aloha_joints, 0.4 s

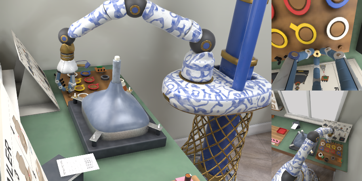R joints 15 59 -13 68 14 54 -80, 607 -220 28, 0 0 -100, 64 77 0, 18, tips 0 -16 147, 15 9 147, -15 8 147. Torso joints 496. Base. Camera 868 1086 711, -38 -81 -46, -92 39 8
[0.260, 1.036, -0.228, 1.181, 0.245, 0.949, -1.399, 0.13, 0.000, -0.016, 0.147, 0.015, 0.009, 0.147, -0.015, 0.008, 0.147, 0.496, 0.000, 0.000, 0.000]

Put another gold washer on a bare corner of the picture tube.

[0.176, 0.948, -0.236, 1.190, 0.225, 1.027, -1.310, 0.03, 0.000, -0.011, 0.145, 0.010, 0.005, 0.144, -0.010, 0.006, 0.145, 0.496, 0.000, 0.000, 0.000]
